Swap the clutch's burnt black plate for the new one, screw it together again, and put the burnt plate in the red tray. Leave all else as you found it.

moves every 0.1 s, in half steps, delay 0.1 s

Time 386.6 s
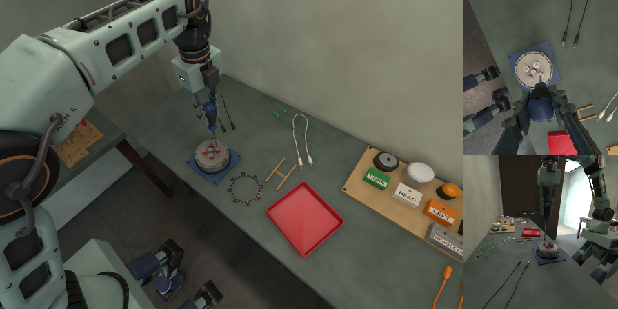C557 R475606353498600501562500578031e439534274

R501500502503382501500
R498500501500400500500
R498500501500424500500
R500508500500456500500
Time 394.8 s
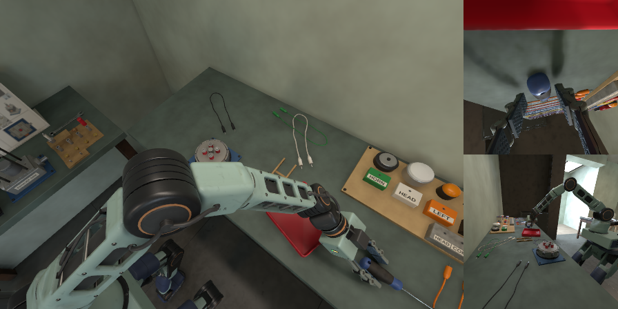C557 R580659259564561454559500581052e470559277

R420458560502486523540
R407476569503482529540
R402490573504480531540
R400500574504480531540
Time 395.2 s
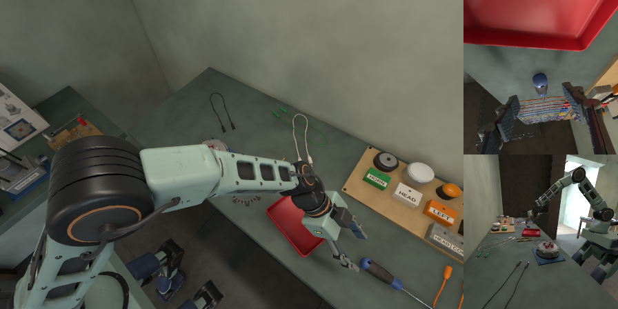C557 R564649272559571461550506586083e459545272

R400504577506478530540
R400504574506478530527
R400502574508478529500
R402502576509476528500
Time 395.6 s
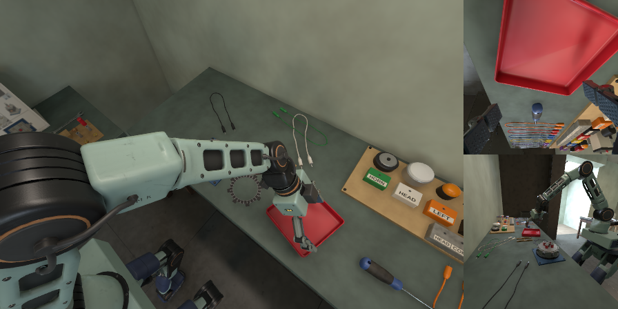C557 R545649286550582472536511593132e452538267

R400502577509474528500
R399504575511474526500
R400506577511474526500
R402516576512476524500
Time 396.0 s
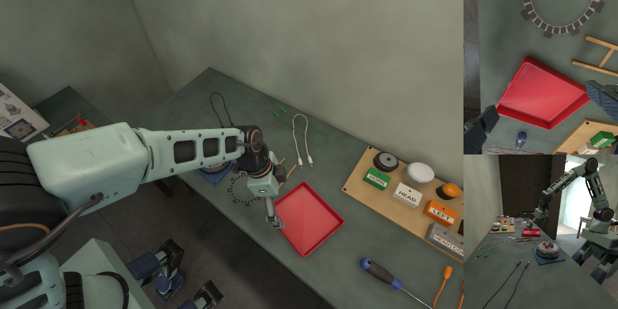C557 R521649305536592487513509599138e446533264

R408534571512476521500
R428552555511480516500
R452562536508488511500
R475556520505494507500
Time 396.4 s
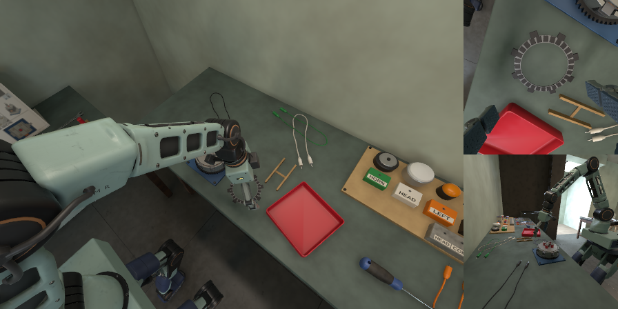C557 R502655319524597499495502600138e446533264

R491538508
R498518501
hold
hold
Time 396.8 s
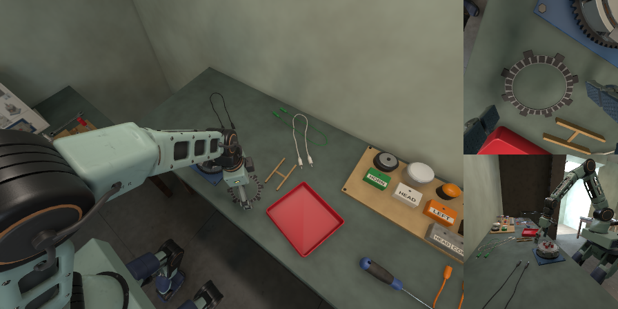C557 R499664322521598502492500600138e449536267

hold
R501506502500498500500
R499514503500496500500
R501518502
R500516500
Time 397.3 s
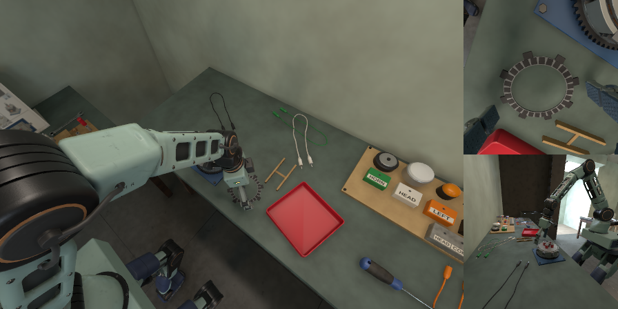C557 R499666322521598502491499600138e450537268

R500510500
hold
hold
R500500500500500500485
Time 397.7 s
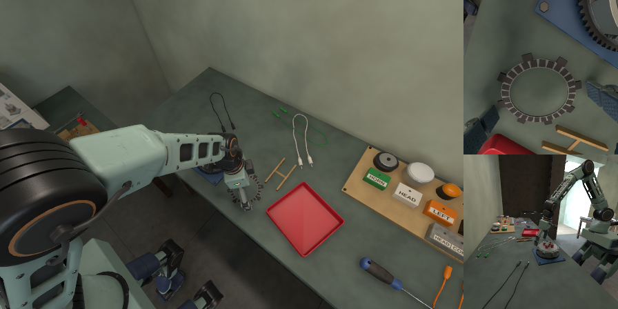C557 R499668322521598502491499600138e451538269

hold
hold
hold
hold
